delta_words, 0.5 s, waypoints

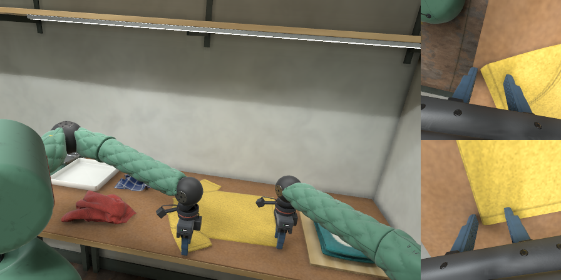R 291 662 811, 0 100 0, 11 0 99, 45. L -33 660 754, 0 100 0, 11 0 99, 45. Base. Camera 680, 3 35 94, 100 -7 0

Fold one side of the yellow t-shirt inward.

R down 4 away 1 L down 4 near 1 B500500500
